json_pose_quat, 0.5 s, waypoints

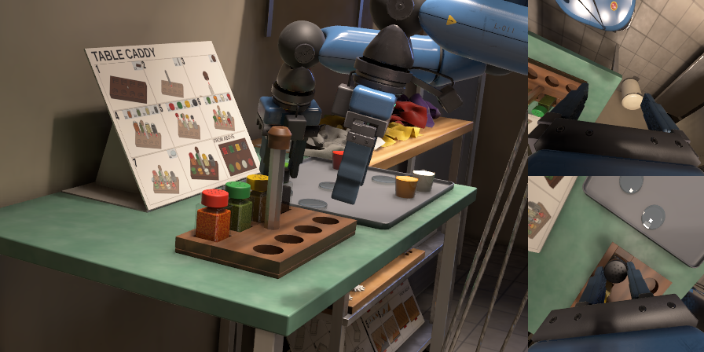R 463 -105 99, 16 -24 -96, -82 -57 0, 39. L 267 238 174, 17 2 -98, -12 99 0, 94. Base. Camera 46 1284 422, 30 -93 -23, -94 -32 8
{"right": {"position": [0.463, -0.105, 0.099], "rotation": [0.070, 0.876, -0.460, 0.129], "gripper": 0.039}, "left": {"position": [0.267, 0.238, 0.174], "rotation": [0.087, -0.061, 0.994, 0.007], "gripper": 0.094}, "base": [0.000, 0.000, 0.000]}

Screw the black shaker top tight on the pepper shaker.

{"right": {"position": [0.465, -0.105, 0.099], "rotation": [0.096, 0.738, -0.660, 0.106], "gripper": 0.033}}
